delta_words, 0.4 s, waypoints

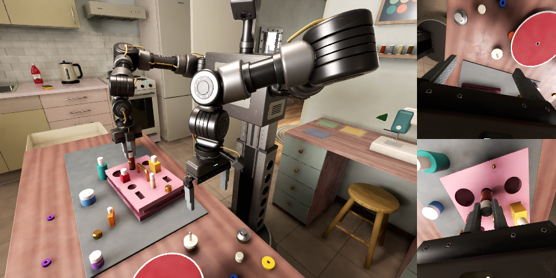R -329 430 747, 0 100 0, 76 0 65, 21. L 5 371 430, 0 100 0, -75 0 -66, 110. Base. Camera 1413, 1 43 90, 100 -2 0

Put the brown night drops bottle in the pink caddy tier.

R down 14 away 1 tipaway 0 close 5 L right 0
